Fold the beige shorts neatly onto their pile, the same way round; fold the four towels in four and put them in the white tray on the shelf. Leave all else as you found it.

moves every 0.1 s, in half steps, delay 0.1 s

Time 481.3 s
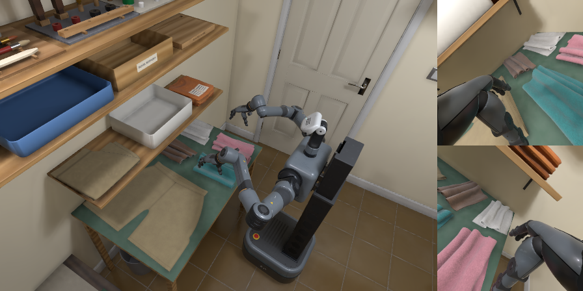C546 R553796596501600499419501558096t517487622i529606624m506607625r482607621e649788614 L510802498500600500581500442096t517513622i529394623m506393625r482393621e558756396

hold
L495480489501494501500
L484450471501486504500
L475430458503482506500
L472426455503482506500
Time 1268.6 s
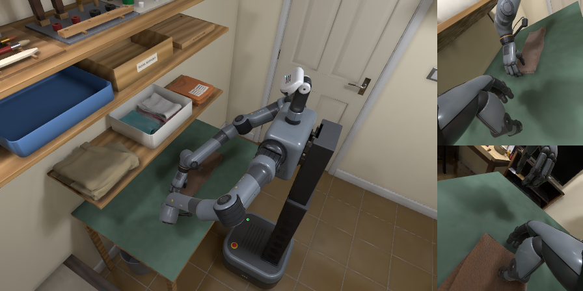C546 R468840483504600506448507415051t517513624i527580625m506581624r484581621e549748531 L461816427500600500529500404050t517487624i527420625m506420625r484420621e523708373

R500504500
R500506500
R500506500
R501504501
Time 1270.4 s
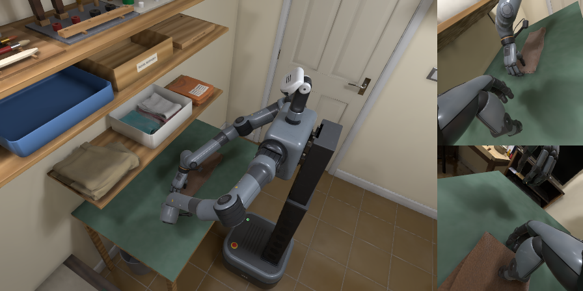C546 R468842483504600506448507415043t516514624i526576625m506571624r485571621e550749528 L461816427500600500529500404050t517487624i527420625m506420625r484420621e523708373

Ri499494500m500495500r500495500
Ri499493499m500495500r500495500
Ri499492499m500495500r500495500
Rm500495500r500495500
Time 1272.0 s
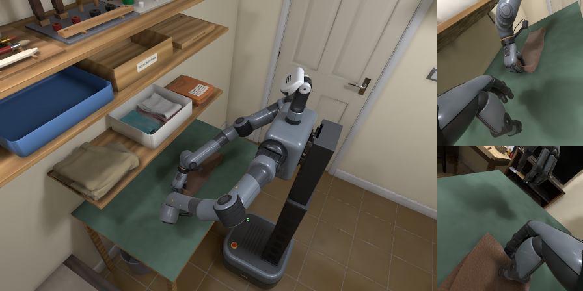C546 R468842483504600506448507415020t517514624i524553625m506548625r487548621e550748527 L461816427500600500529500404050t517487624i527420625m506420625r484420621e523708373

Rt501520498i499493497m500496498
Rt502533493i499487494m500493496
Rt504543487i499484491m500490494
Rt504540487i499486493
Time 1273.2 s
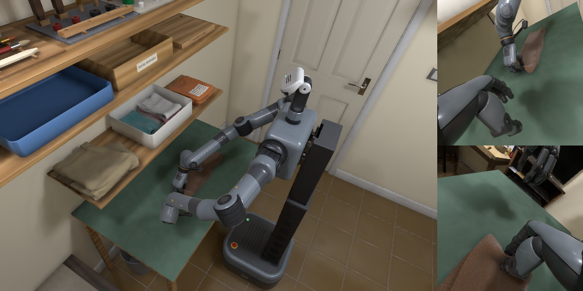C546 R468842484504600507448508415004t517524624i523544623m506546624r487548621e550748528 L462816427500600500528500404050t517487624i527420625m506420625r484420621e523709373

hold
hold
hold
hold
R501486501496500501500
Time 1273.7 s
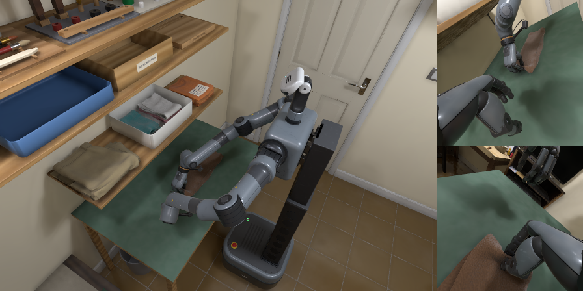C546 R468842484504600507448508415004t517524624i523544623m506546624r487548621e550748528 L462816427500600500528500404050t517487624i527420625m506420625r484420621e523709373

R504470504494500503500
R508464512493500504500
R511464512493500504500t504537485
R512464516493500504500
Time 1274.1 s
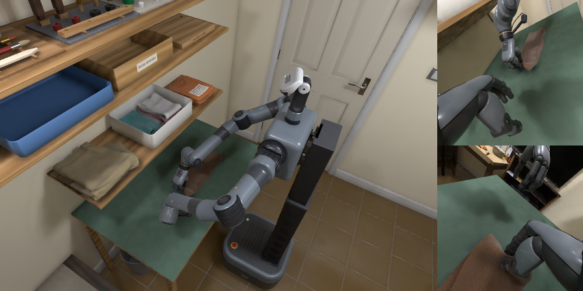C546 R469836485502600503448503415004t517526624i523545623m506547625r487548621e550748541 L461816427500600500528500404050t517487624i527420625m506420625r484420621e523709372

R514466517493498504500
R513468520494498503500
R513470523494498503500e510484551
R513470526494498503500
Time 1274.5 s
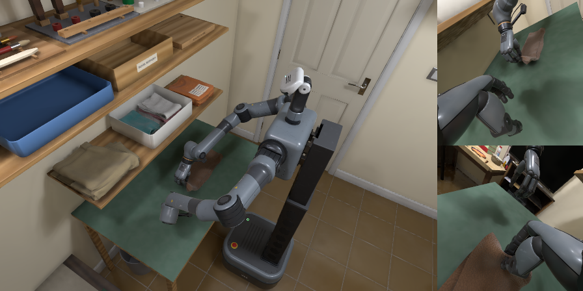C546 R472829489499600498448498414004t517526624i523545623m506547625r487548621e552745554 L461816427500600500528500404050t517487624i527420625m506420625r484420621e523709372

R515472525494498503500
R511484515
R505496506497500500500
R500500500
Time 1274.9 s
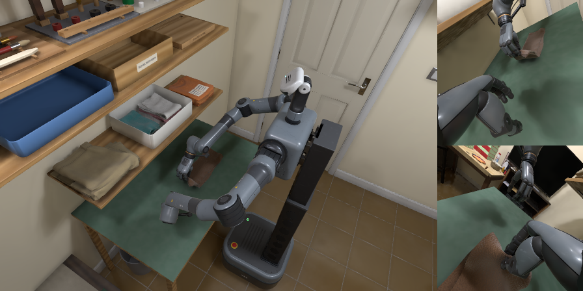C546 R474824493497600495449494414004t517526624i523545623m506547625r487548621e554743563 L461816427500600500528500404050t517487624i527420625m506420625r484420621e523709373

hold
hold
hold
hold
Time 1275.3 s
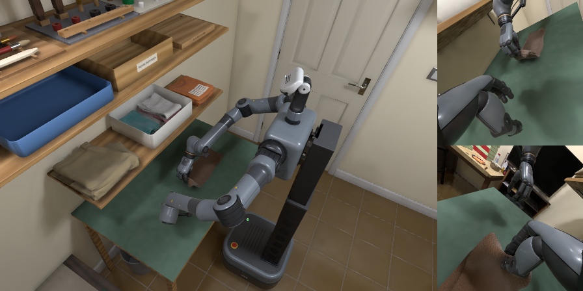C546 R474824493497600494449494414004t517526624i523545623m506547625r487548621e554743563 L461816427500600500528500404050t517487624i527420625m506420625r484420621e523709373

R508484514499498501500
R516470529496498504500
R520466536493498504500
R523468536493498504500
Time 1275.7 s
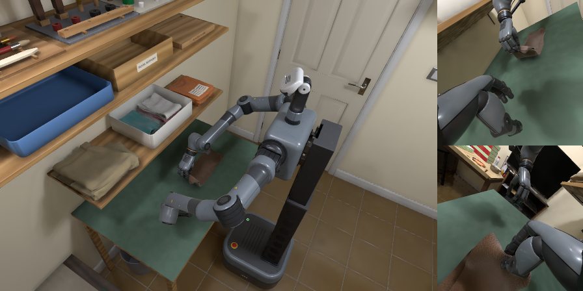C546 R476820497495600492450491414004t517526624i523545623m506547625r487548621e556742568 L461816427500600500528500404050t517487624i527420625m506420625r484420621e523709373

R523470536493498504500
R521472535493498504500
R523474536490498504500e534488542
R524474540489498505500
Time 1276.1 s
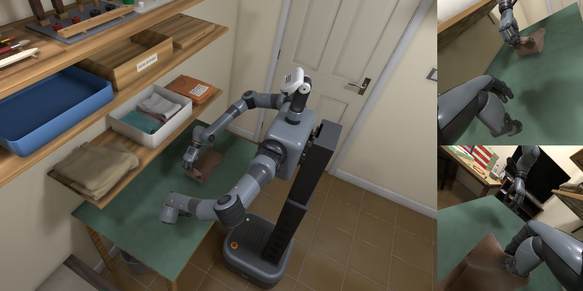C546 R481814504492599487451485414004t517526624i523545623m506547625r487548621e563740578 L461816427500600500528500404050t517487624i527420625m506420625r484420621e523709373

R524478543489500505500
R527486543489500505500
R527490543490500507500
R527496543490500507500
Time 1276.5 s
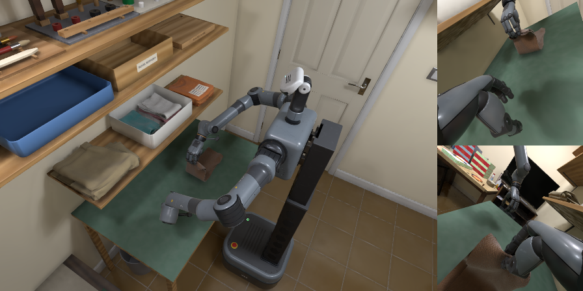C546 R486810513487597478452475416003t517527624i523546623m506548625r487548621e572739587 L461816427500600500528500404050t517487624i527420625m506420625r484420621e523709373

R527500543489500505500
R528502545489498505500
R527502546489498505500
R527502546489500505500
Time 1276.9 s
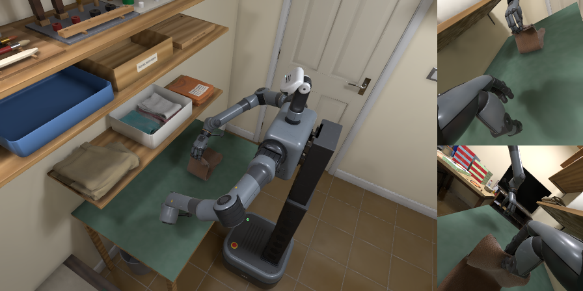C546 R492809522483594471454466418003t517527624i523546623m506548625r487548621e584742592 L461816427500600500528500404050t517487624i527420625m506420625r484420621e523709373

R525504545490500504500e543512511
R525508542490500504500e539512507
R525514542490500504500
R525522542491500505500
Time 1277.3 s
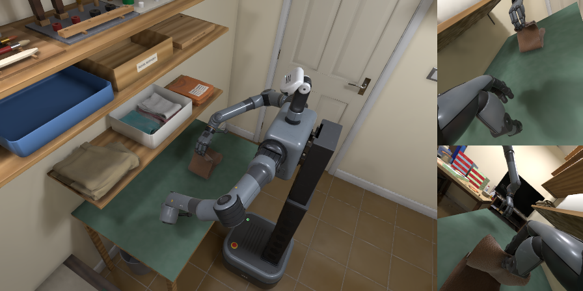C546 R497810532479591463455458421003t517527623i523546624m506548625r487548621e593745594 L461816427500600500528500404050t517487624i527420625m506420625r484420621e523709373

R525526542491500505500
R524528540490498504500
R523528539491498503500
R521528535494500503500
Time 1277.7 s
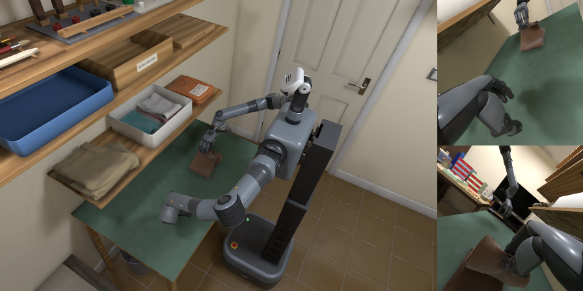C546 R502816540476587457457451424003t517528623i523547624m506548626r487548621e601751593 L461816427500600500528500404050t517487624i527420625m506420625r484420621e523709373

R521530535496500504500
R521532535496500501500e510512493
R520534533496500501500e504512493
R519536532496500501500e505514490
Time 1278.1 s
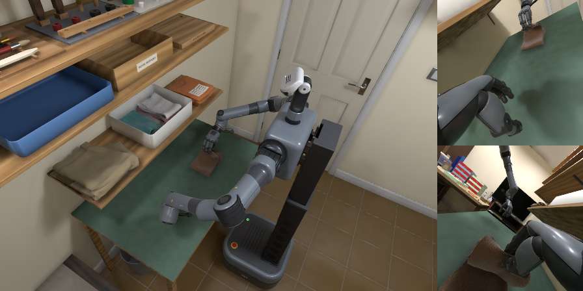C546 R507822548474585454458448426003t517528623i523547624m506549626r487548621e605755591 L461816427500600500528500404050t517487624i527420625m506420625r484420621e523709373

R519538529e502516487
R516536529499500501500e498514489
R516538526
R516538523
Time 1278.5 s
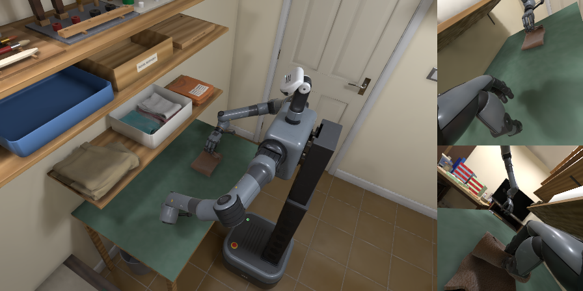C546 R510830554473584453459445427003t517528623i523547624m506549626r487548621e605758589 L461816427500600500528500404050t517487624i527420625m506420625r484420621e523709373

R509526516
hold
hold
hold
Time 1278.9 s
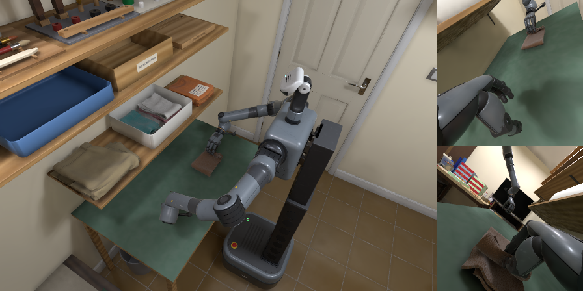C546 R512834557473584453459445427003t517528623i523547624m506549626r487548621e604760587 L461816427500600500528500404050t517487624i527420625m506420625r484420621e523709373

R500504503509500495500
R500510503519500491500
R500510503523500487500
R500510503522500488500
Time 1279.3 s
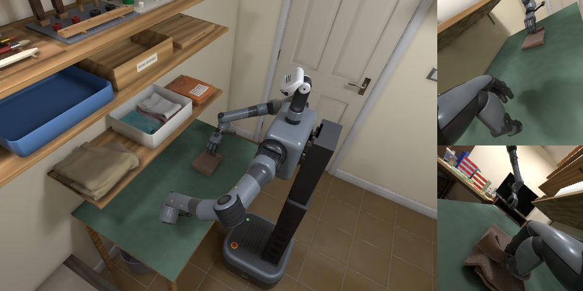C546 R512836557477589460456454423003t517528623i523547624m506549626r487548621e604758588 L461816427500600500528500404050t517487624i527420625m506420625r484420621e523709373

R501506504513500493500
hold
hold
hold
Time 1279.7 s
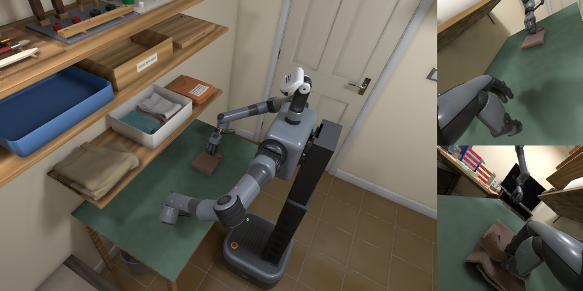C546 R512837558482593467455462419003t517528623i523547624m506549626r487548621e604755590 L461816427500600500528500404050t517487624i527420625m506420625r484420621e523709373

R500502503506500497500
R501502504507500496500t503529489i499488494m500494495r500503500
R503500506509502495500t501513496i501505500m500508498r499511501e497484511
R504500504509502495500t500497500i502520502m500520500r498521501
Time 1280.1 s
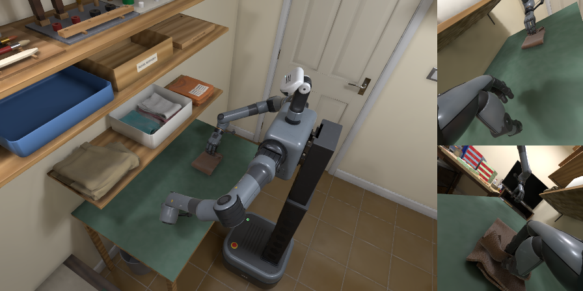C546 R512837558483594470454466418004t517528623i524547624m506550625r487549621e604755591 L461816427500600500528500404050t517487624i527420625m506420625r484420621e523709373

R503500503509500495500t500492500i502521501m500522499r498525501
R503500503507500496500t499488501i502519499m500519499r499516499
R500500503507500496500t499492501i501513499m500509500r499507499
R503500503509500495500t500497500i501506499m500502500
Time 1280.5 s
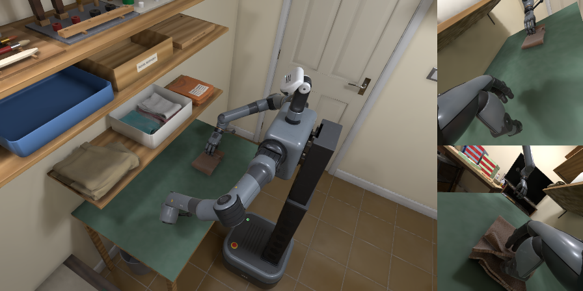C546 R513838560487596476452473417034t517521623i526570625m506573624r485573622e603752593 L461816427500600500528500404050t517487624i527420625m506420625r484420621e523709373

R503498503510500496500i500501500
R501498504510500496500t500501500
R501500504507500496500
R501500504507500496500t500501500i500501500r500498500
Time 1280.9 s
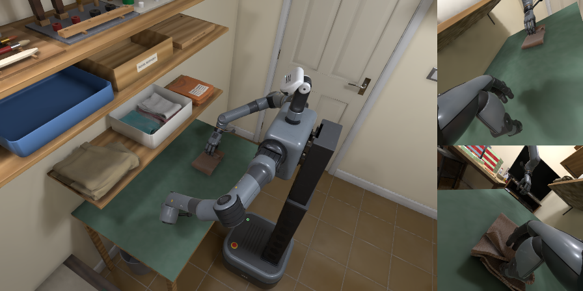C546 R514837561490598483451480415037t517520623i526573624m506574624r485574621e603749594 L461816427500600500528500404050t517487624i527420625m506420625r484420621e523709373

Rt500505499i500499500m500499500r500495500
Rt501508499i500497500m500498500
Ri500497500
Rt500504500r500498500
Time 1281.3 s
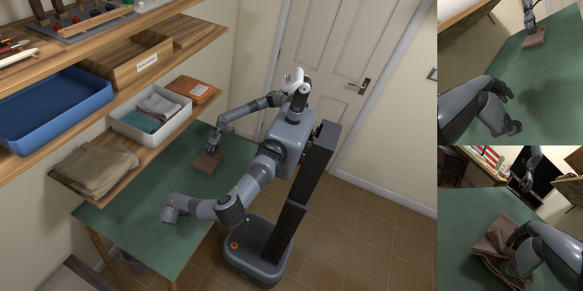C546 R514838561491599485451483414030t517525623i526572624m506572624r485569621e602748595 L461816427500600500528500404050t517487624i527420625m506420625r484420621e523709373

Rt500501500i500499500m500498500r500498500
R504500504501500499500t499499500m500499500r500498500
R514502517506500495500m500499500r500498500
R519502529510498493500t500498500r500498500
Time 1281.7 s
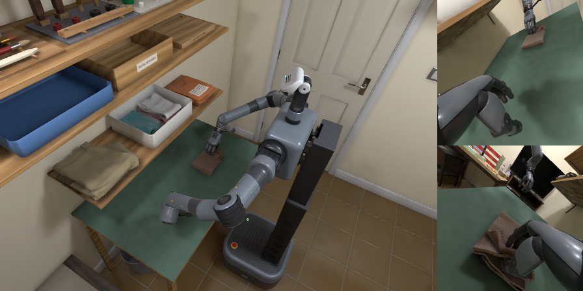C546 R515838562492599486451484414027t517527623i526570624m506571624r486567621e602748595 L461816427500600500528500404050t517487624i527420625m506420625r484420621e523709373

R519500532510498493500e505478511
R520500533509500495500i500501500e504478513
R520498536507500496500e510484510
R520498536t500495501i500503501m500503501r499508500e514490506
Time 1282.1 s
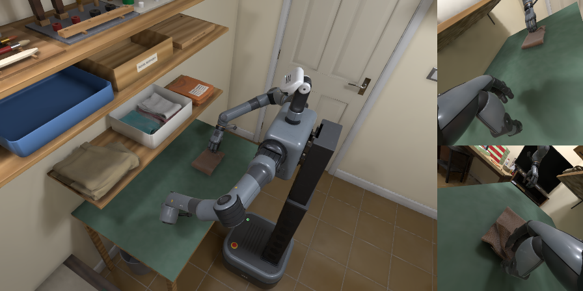C546 R519838569497600493451493413029t517526623i526571624m506571624r486565621e603744597 L461816427500600500528500404050t517487624i527420625m506420625r484420621e523709373

R521498535501500499500
R515500525501500499500m500502500
hold
R500500500
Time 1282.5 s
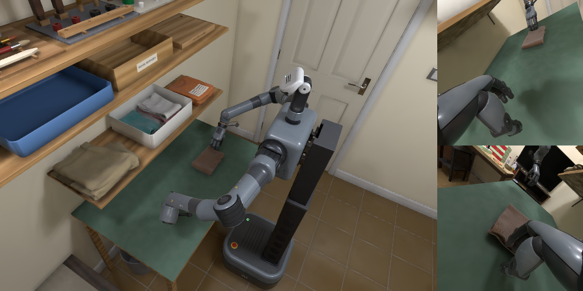C546 R523838575498600495451494413035t517521624i526573625m506573625r485573621e606742598 L461816427500600500528500404050t517487624i527420625m506420625r484420621e523709373

hold
R500500500
hold
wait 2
R503498506 L512500533500506500500t500504500i500495500m500496500r500495500
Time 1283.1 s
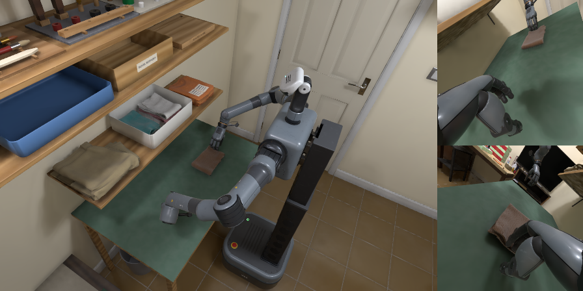C546 R523838575498600495451495413036t517521624i526573625m506573624r485573621e606742598 L461816427500600500528500404050t517487624i527420625m506420625r484420621e523709373

R505496511501502499500 L523500569499512499500t500505500i501494500m500495500r499494500
R509494516 L528502586497514500500m500495500
R511492517503502500500 L528500586497512500500
R512490519503504500500 L530500584497514500500
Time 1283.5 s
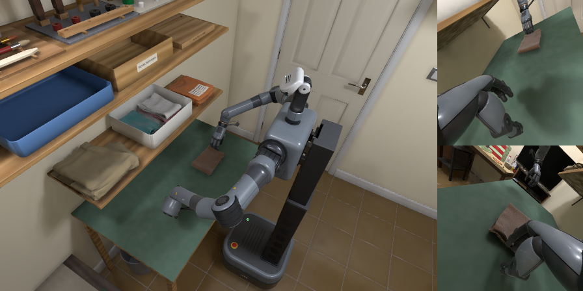C546 R523837577498600496450495413036t517521624i526573625m506573624r485573621e607741599 L465817438500600499521499402059t517491624i527415625m506415625r484415621e521711374

R513488520501506499500 L530502582499514501500
R516484523501512499500 L530504582499516501500
R520478525501516499500 L530502582497518500500
R523472528501518499500 L528502583497518500500
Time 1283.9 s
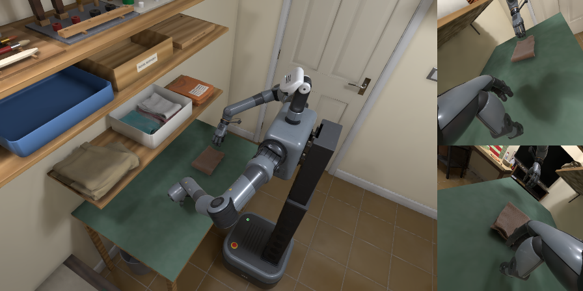C546 R526834582499600497446497416036t517521624i526573625m506573624r485573621e611738600 L471817457500600497511497401061t517492624i527415625m506414625r484414621e517718377

R525470529501518499500 L528504583499516501500
R526472531501518499500 L530504582500516500500e475544535
R526474531501518499500 L531504580500518500500e473542539
R526480531501518499500 L530504582499518501500
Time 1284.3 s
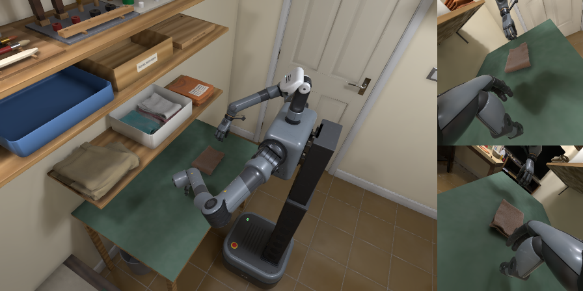C546 R532828588499600499435499424036t517521624i526573625m506573624r485573621e619731602 L478818475500600496498496400061t517492624i527415625m506414625r484414621e512729383

R526486531501518499500 L530506582499516501500
R526490531500518500500 L530504582499514501500
R527492532500516500500e520474501 L533506582499514501500
R530494535500516500500 L531504580499514501500
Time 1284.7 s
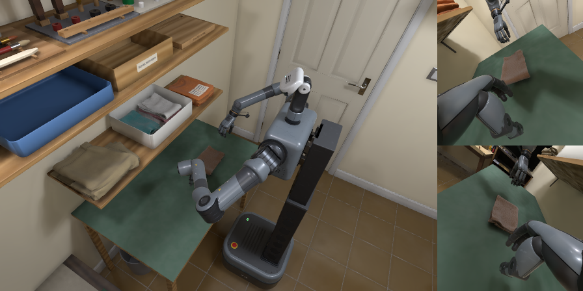C546 R537825595500600500425500434036t517521624i526573625m506573624r485573621e625726603 L484820492499600494486494401061t517492624i527415625m506414625r484414621e507739393

R530494535500516500500 L530506582499514501500
R530496532500516500500 L530506582500514500500
R526494531500516500500 L533506582500516500500
R523496528500516500500 L533506579499516501500
